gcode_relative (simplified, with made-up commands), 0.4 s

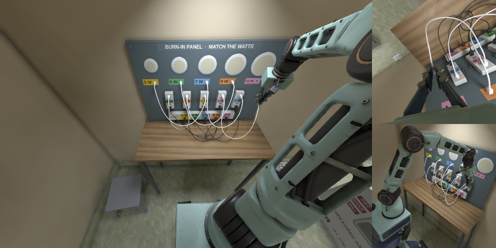R 534 -267 294, 32 -8 -94, 27 96 0, 11. Base. Camera 0 133 683, 69 -1 -72, -2 -100 0

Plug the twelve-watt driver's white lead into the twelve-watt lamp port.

G91 G1 X58.1 Y-24.0 Z38.4 A-0.3 B-1.8 C11.2 S0.1
